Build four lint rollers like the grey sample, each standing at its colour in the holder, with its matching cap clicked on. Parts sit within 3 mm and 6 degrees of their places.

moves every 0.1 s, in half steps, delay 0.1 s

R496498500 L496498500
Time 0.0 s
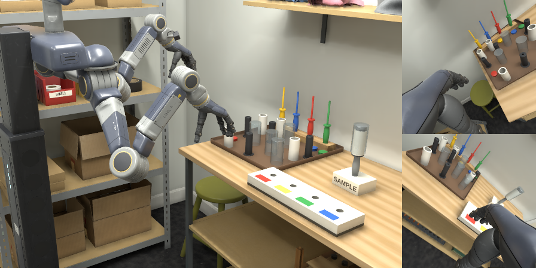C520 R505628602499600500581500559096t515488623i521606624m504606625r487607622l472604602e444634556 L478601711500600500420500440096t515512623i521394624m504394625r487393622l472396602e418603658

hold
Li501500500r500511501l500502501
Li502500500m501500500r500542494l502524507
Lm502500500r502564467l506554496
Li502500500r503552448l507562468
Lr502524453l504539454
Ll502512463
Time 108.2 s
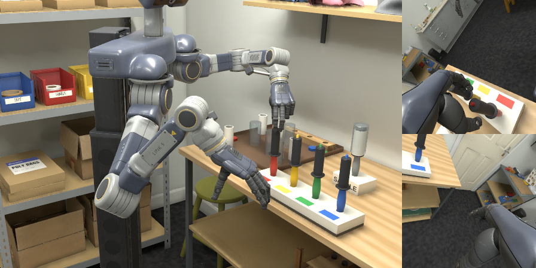C520 R519628494500600500598501480096t515488623i521606624m504606625r487607622l472604602e444634508 L561622620501600500497500600055t515489624i524418626m507418625r490460561l479461555e536587717

L538492576500482500500r500500502e459504541
L542520587500478500500r500500502e449520546
L540536587500478500500r500500502l500500501e451528538
L540544583500478502500r500500502e452530534
L540548581500478500500l500501501e456528527
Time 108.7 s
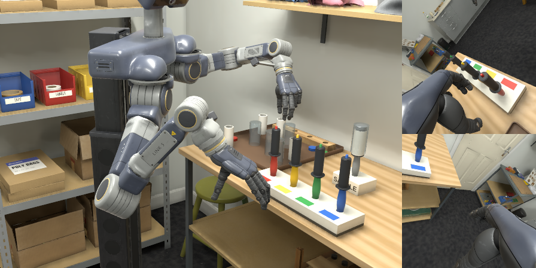C520 R519628494500600501598501480096t515488623i521606624m504606625r487607622l472604602e444634508 L570620639501600500481501598057t515490624i524417626m507417625r490460564l478460558e525589726

L538548579500478500500e461530521
L540546577500476500500e465526517
L538550578502476500500e469526512
L538550579502478500500e471526510
L538548576500482500500e478524506
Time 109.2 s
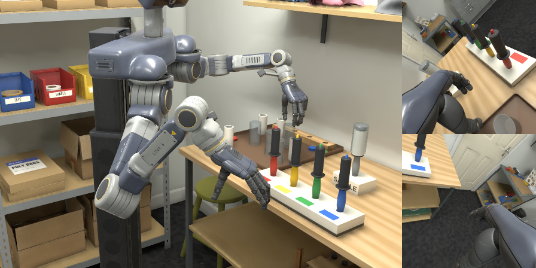C520 R519628494500600500598500480096t515488623i521606624m504606625r487607622l472604602e444634508 L582634661500600500460500592057t515490624i524417626m507417625r490460566l478461559e514597732

L535546570500484500500e484520503
L526546556502486500500
L517544539502490500500
L507534520
L500524506500500498500
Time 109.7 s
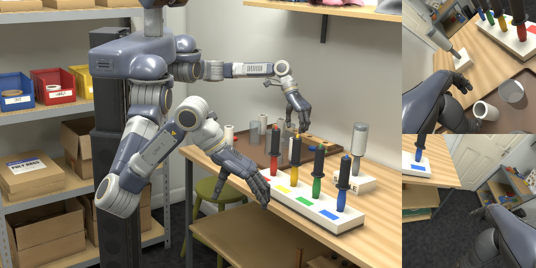C520 R519628494500600500598500480096t515488623i521606624m504606625r487607622l472604602e444634508 L590648678499600500447500585057t515490624i524417626m507417625r490460566l478461559e509603733

L498512500
L498504500
hold
hold
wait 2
L498496498
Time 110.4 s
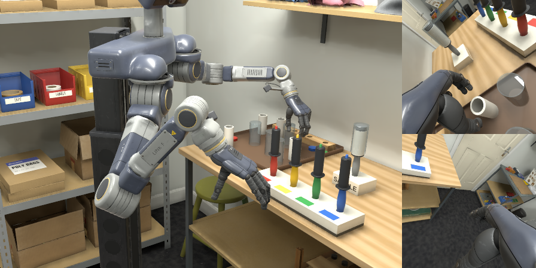C520 R519628494500600500598500480096t515488623i521606624m504606625r487607622l472604602e444634508 L591651679500600500447500585057t515490624i524417626m507417625r490460566l478461559e509606733

hold
hold
hold
L498510500t500494500i500505500m500505500
L498522500
L498532500i500505500m500505500
